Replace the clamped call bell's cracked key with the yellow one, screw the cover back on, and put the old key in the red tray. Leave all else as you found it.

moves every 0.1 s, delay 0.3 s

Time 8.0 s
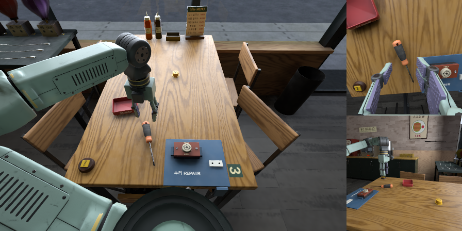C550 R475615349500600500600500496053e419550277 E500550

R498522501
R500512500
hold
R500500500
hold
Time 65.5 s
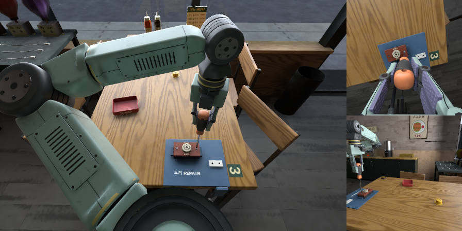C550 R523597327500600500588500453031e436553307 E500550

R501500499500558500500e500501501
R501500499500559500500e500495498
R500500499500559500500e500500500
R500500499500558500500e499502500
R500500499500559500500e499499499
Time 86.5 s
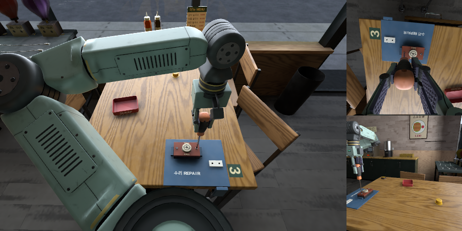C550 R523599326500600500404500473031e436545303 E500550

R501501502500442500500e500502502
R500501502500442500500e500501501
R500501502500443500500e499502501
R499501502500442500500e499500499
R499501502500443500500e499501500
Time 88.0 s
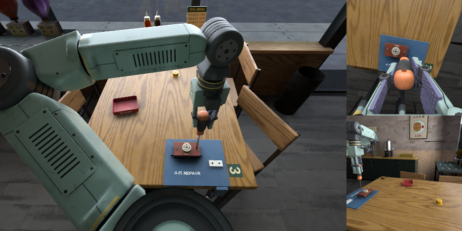C550 R522598328500600500597500525031e436544303 E500550

R500498499500466500500
R500495500500491500500
R501495501500523500500
R501498502500547500500
R501500502500557500500e501524514
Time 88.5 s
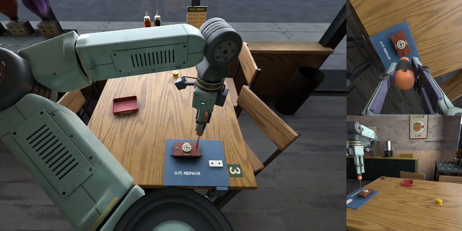C550 R522598327500600500536500593031e435542301 E500550

R501500501500558500500
R501500501500558500500e502513508
R502500501500557500500e502502503
R502499500501559500500e502498501
R502500499501558500500e502498501
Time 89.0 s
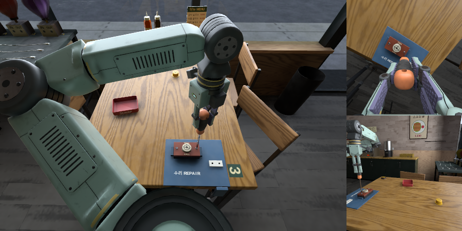C550 R522597327501600500595500530031e436553307 E500550

R502500499500559500500e502502503
R501500499500557500500e501501501
R501500499500557500500e501498500
R501499498500557500500e501500501
R501500498500559500500e500499500
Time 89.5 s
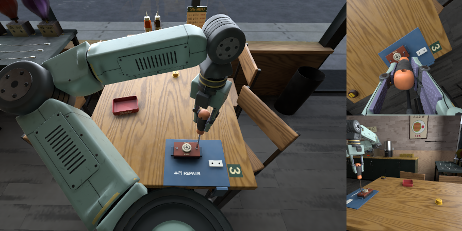C550 R523597327500600500577500436031e437553308 E500550

R500500499500558500500e499499499
R499500498500558500500e499500499
R499500498500558500500e499501499
R499500499500558500500e499502500
R499499499500559500500e499500499
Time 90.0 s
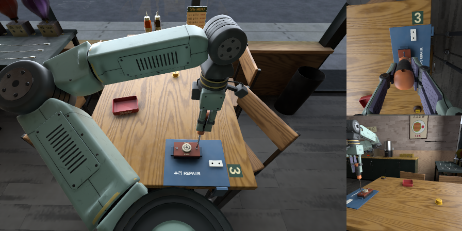C550 R524597327500600500469500405031e437553308 E500550

R499499499500559500500e499500499
R499501499500559500500e499502500
R498504499500558500500e498500498
R498506500500550500500e498499497
R500504500500510500500e499488493
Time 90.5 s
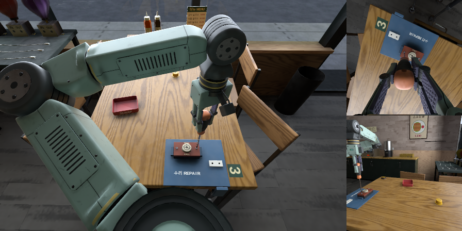C550 R523597326500600500404500473031e436553308 E500550

R501502500500465500500e500475488
R502501500500444500500
R502501500500440500500e502485494
R502501501500440500500e502500502
R501501502500440500500e501503503
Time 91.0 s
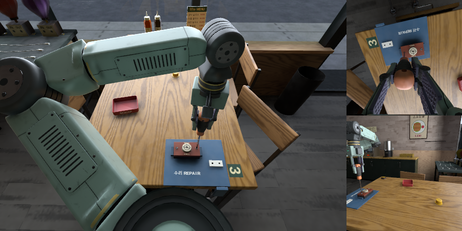C550 R523599326500600500401500512031e436548305 E500550

R501501502500440500500e500501501
R500501502500440500500e500503502
R500501502500442500500e500498499
R500501502500442500500e500498499
R500501501500440500500e499502501
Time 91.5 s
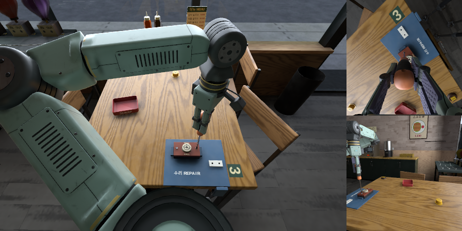C550 R524598326500600500447500415031e437544304 E500550

R499501502500442500500e499501500
R499501501500442500500e499501500
R498501501500440500500e498502499
R498501501500442500500e498499497
R498501501500440500500e498500498
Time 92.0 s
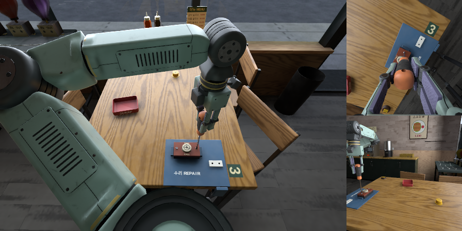C550 R524599327500600500550500414031e437544303 E500550

R498501500500440500500e498504500
R498501499500442500500e498498497
R498501499500442500500e498499497
R499501499500440500500e498502500
R499501499500440500500e499498498
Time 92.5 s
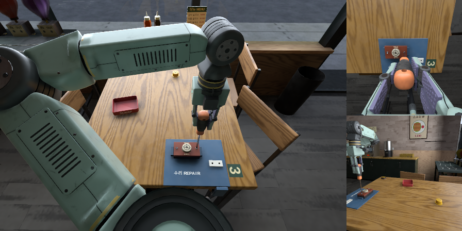C550 R523598328500600500600500509031e436544303 E500550

R499501499500445500500
R499501499500465500500
R500501499500487500500
R500501500
hold
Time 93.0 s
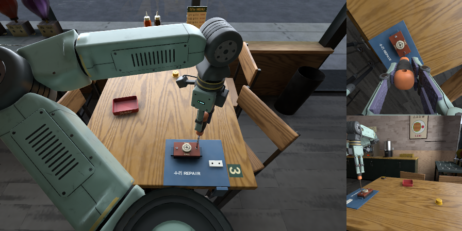C550 R522599327500600500540500592031e436541300 E500550

R500501500500501500500
R500498500500504500500
R500494500500507500500
R497490501500510500500
R493488501500514500500
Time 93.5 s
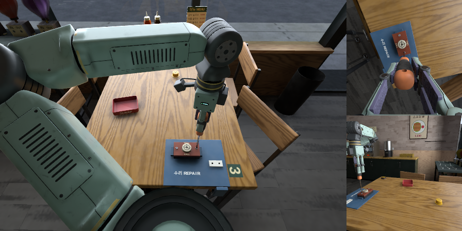C550 R522598327500600500531500595031e436539299 E500550

R488491501500527500500e491519501
R485495501500541500500
R484498502500549501500
R485499502500554501500e491516497
R487500501500556500500e492501489
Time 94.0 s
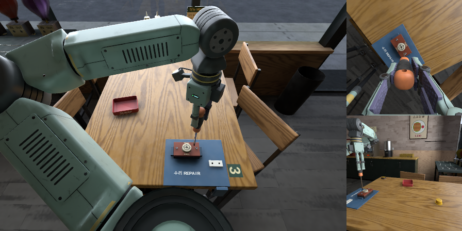C550 R517593327501600500567499574031e432547299 E500550

R487500500500554500500e492497487
R486501500500555500500e491502488
R485503501500552500500e491503487
R486507500500541500500e491504487
R488510500500529500500e492502487
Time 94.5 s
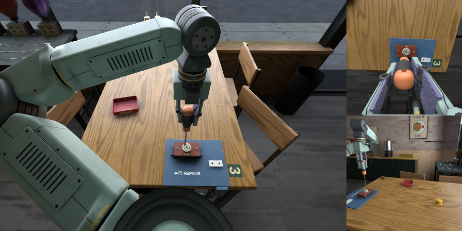C550 R510594328500600500600500491031e428551296 E500550

R492512500500516500500e494501490
R497511500500502501500
R499506500501477501500
R499502500500455500500e500485490
R498502500500444500500e501483489
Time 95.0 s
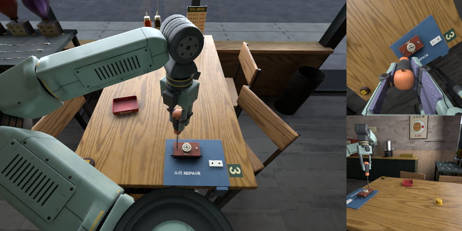C550 R504598328500600500580500440031e424552290 E500550

R498502500500442500500e502482489
R498502500500441500500e501489493
R499502499500441500500e499500498
R499502499500442500500e501498498
R499502499500443500500e500499498
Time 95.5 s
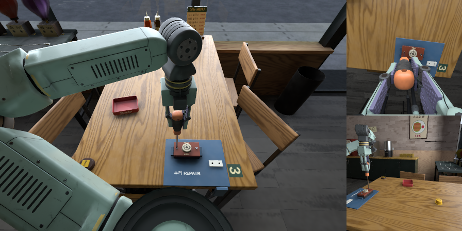C550 R503599328500600500598500521031e424545285 E500550

R499502499500441500500e499503500
R500501499500446500500e500497498
R500498499500466500500
R500495499500491500500
R500495501500522500500
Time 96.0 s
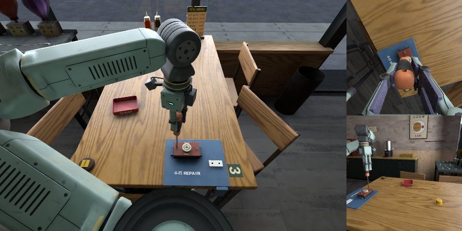C550 R503599327500600500528500596031e424544283 E500550

R501498502500546500500
R501500502500557501500e497524515
R501500502500557501500
R501499501500558500500e500514509
R501500501500558500500e500506504
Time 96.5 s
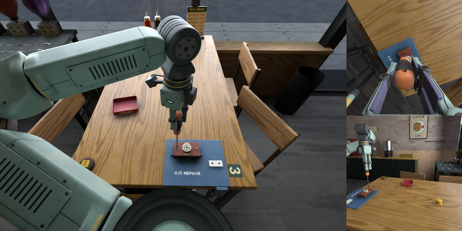C550 R503598327500600500552500586031e423547285 E500550

R502500500500559500500e501500502
R502500500500559500500e501496500
R502500500500559500500e501500502
R502500499500559500500e501501502
R502500499500559500500e500497499
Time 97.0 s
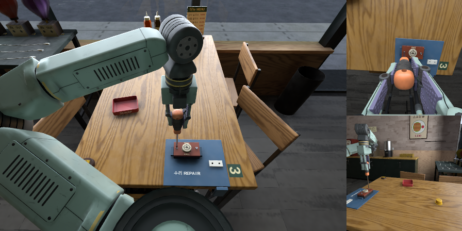C550 R504597328500600500600500494031e424553290 E500550

R501500499500559500500e500502501
R501500499500558500500e500502501
R501500499500559500500e500498499
R500499498500559500500e499502500
R500499498500557500500e499502500
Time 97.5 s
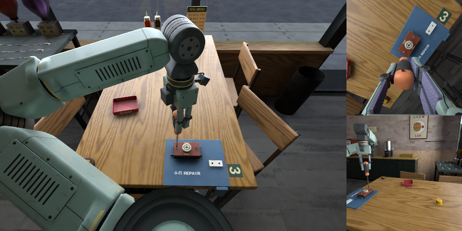C550 R505597327500600500530500405031e424553290 E500550

R500500498500559500500e500499499
R499500498500558500500e499501499
R498500499500559500500e499499497
R498501499500558500500e500496496
R499503499500558500500e499504500
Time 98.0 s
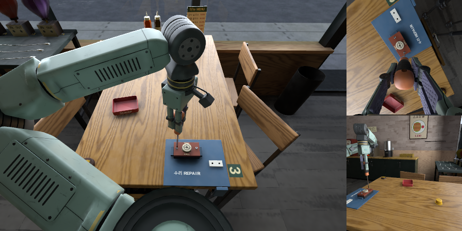C550 R505598326500600500428500430031e423554290 E500550

R499505499500549500500e499500498
R500505500500510500500e501484491
R501502500500467500500e502479490
R502501500500445500500
R502501501500441500500e504483494
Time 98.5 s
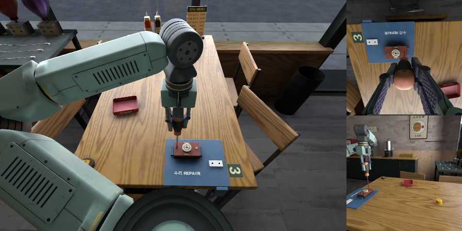C550 R504599326500600500400500507031e423554289 E500550

R501501502500442500500e503492498
R501501502500443500500e501499501
R500501502500442500500e500503503
R500501502500442500500e499501501
R499501502500440500500e500500500
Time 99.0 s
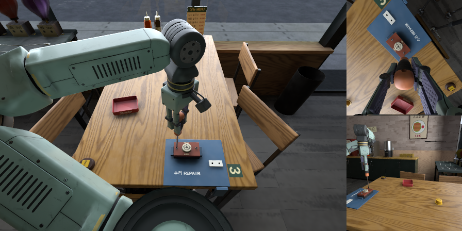C550 R505599327500600500450500414031e425544285 E500550

R499501502500441500500e499503501
R499501502500441500500e499498498
R499501501500441500500e499498498
R498501501500442500500e498504500
R498501501500442500500e498502499
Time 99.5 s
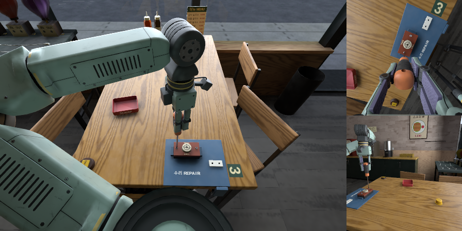C550 R505599328500600500554500416031e425544285 E500550

R498501501500442500500e499500498
R498501500500442500500e498504499
R498501500500442500500e499499497
R498501499500443500500e500497497
R499501499500441500500e498502499
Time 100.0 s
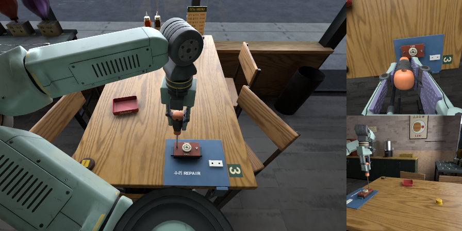C550 R504599328500600500600500510031e424544285 E500550

R499501499500442500500e499501499
R499501499500442500500e500499498
R500501498500446500500
R500501499500465500500
hold
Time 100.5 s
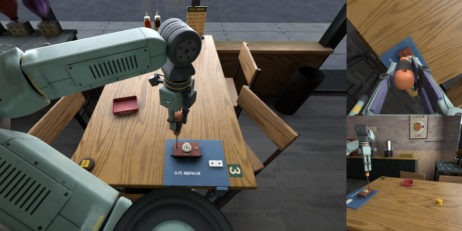C550 R503599327500600500548500588031e424544284 E500550

hold
hold
R500498500e500502502
R500495500500504500500e499504503
R500495501500524500500e498513509
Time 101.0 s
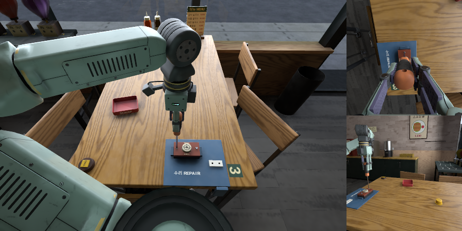C550 R503599327500600500508500600031e425540281 E500550

R500498502500547500500e496525515
R501500502500556500500
R501500502500559500500
R501499501500557501500e500514510
R502500501501559500500e501502503
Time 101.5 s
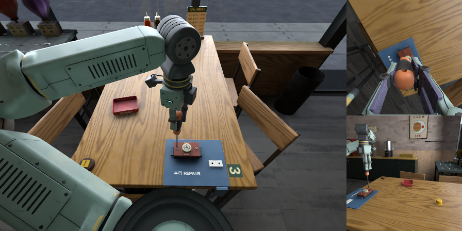C550 R503598327501600500561500579031e423549286 E500550

R502500500501559500500e501503503
R502500500500557500500e501500502
R502500500500558500500e501497500
R501500500500558500500e501501502
R501500499500559500500e500501501
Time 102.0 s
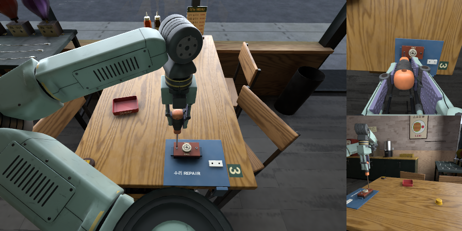C550 R504597328500600500600500493031e423553290 E500550

R502500499500559500500e501499501
R501500498500558500500e501500501
R501500498500557500500e500496498
R500500498500558500500e499502500
R500499498500558500500e499504501
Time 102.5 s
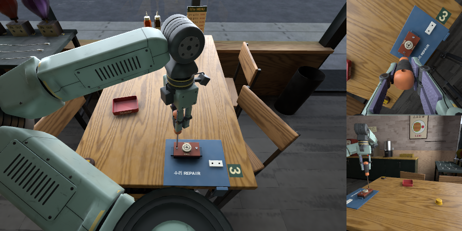C550 R505597327500600500540500408031e424553290 E500550

R500500499500560500500e499498498
R499500499500558500500e499499498
R499500498500557500500e499501499
R499500499500558500500e499498497
R498503499500558500500e499503499
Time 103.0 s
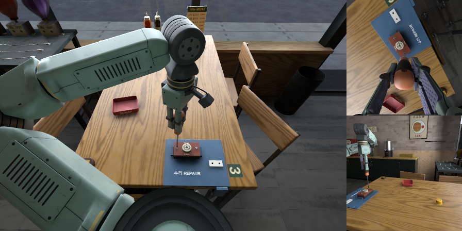C550 R505597326500600500428500430031e424553290 E500550

R498506500500550500500e499501498
R500505500500510500500e500488493
R501501500500466500500e502481491
R502501500500446500500
R501501501500441500500e505478491
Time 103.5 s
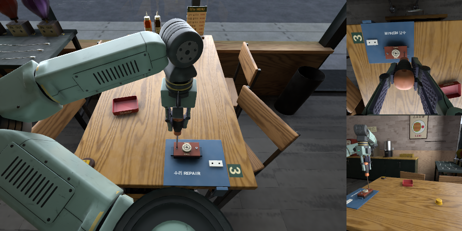C550 R504599326500600500400500507031e423554289 E500550

R501501501500440500500e503488496
R501501502500440500500e501499502
R501501502500442500500e501502503
R500501502500442500500e501499500
R499501502500440500500e500502501
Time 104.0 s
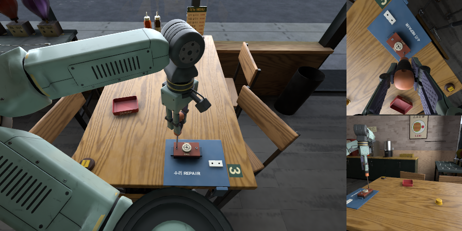C550 R505599327500600500442500418031e424544284 E500550

R499501502500442500500e499504502
R499501502500442500500e500500500
R499501501500441500500e499500499
R498501501500441500500e498504500
R498501501500442500500e497503499
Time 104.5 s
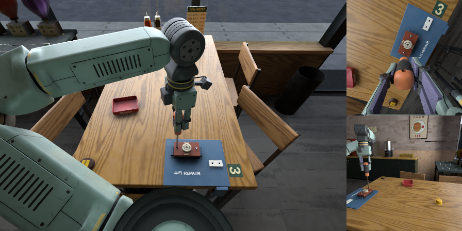C550 R505599328500600500555500416031e425544285 E500550

R498501501500440500500e498500498
R498501500500441500500e499499497
R498501499500441500500e499498496
R498501499500441500500e499499497
R499501499500441500500e498503500
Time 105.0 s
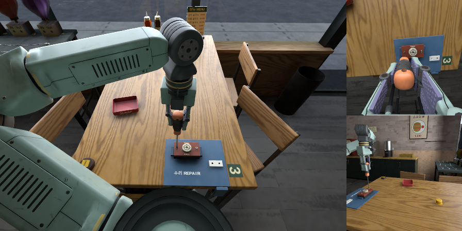C550 R504599328500600500600500501031e425544285 E500550

R499501499500440500500e500500499
R499501499500442500500e501493495
R500500499500446500500e500498498
R500498499500467500500
R500495500500491500500
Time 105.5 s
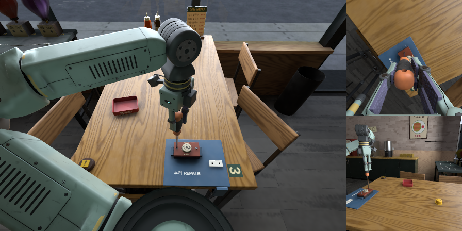C550 R503599327500600500544500590031e424544283 E500550

R500495501500522500500e498513508
R501497501500546500500e498520513
R501500502500557500500
R501500502500559501500
R501500501500557500500e501510508
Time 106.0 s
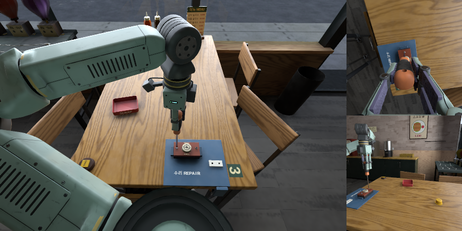C550 R503597327501600500528500596031e424545284 E500550

R501500501500558500500e501502503
R501500500501557500500e501498500
R502500501501558500500e501499501
R502500500500558500500e502499502
R502500500500559500500e501501502
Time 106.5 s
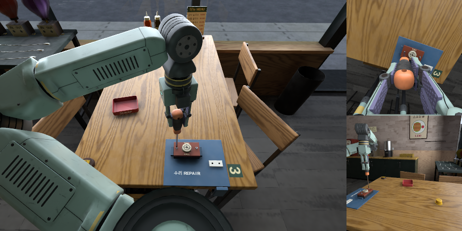C550 R504597328500600500598500519031e423553289 E500550

R501500499500558500500e501502502
R501500498500559500500e501499500
R501500498500558500500e500500500
R501500499500559500500e500503502
R501500499500559500500e500499500
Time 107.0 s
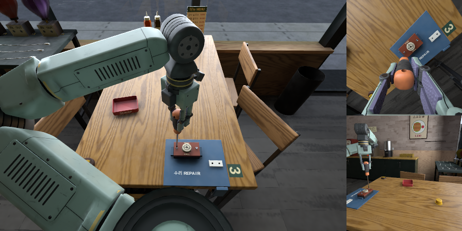C550 R504597328500600500563500422031e424553290 E500550

R500500498500559500500e500495497
R499499498500557500500e500499498
R499499498500558500500e500500499
R499500499500558500500e499501499
R499501499500559500500e500503501
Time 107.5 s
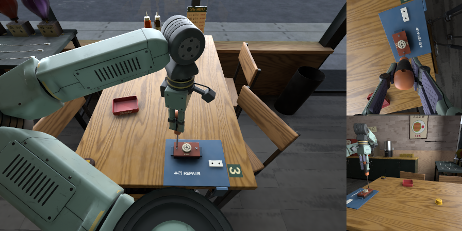C550 R505597327500600500459500409031e424553290 E500550

R499504499500559500500e499502499
R498505500500554500500e498502498
R499504500500534500500e499501499
R500502499500513500500e500499499
hold
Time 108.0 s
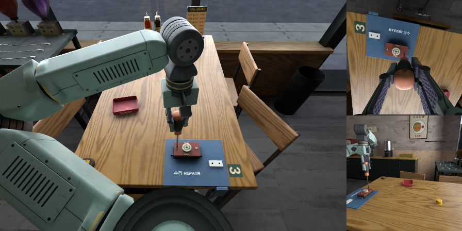C550 R504598326500600500400500503031e423554289 E500550

R500501500500500500500
R500501500500496500500
R501501500500477500500
R501501500500456500500
R501501501500446500500
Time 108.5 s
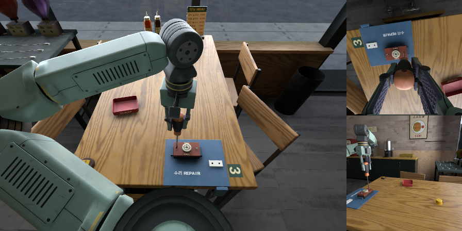C550 R504599326500600500401500513031e423553289 E500550

R501501501500444500500e504484494
R501501501500445500500e504491498
R501501501500445500500e502496500
R501501502500444500500e500503503
R500501502500444500500e501501502
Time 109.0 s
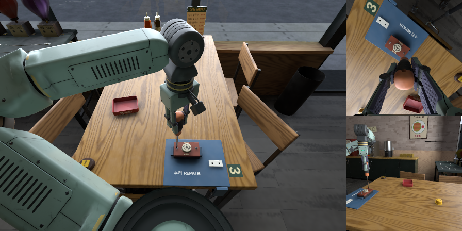C550 R504599326500600500424500435031e424545285 E500550

R500501502500445500500e499500500
R499501502500446500500e500501501
R499501502500445500500e499501500
R499501501500445500500e499502500
R499501501500444500500e499502500
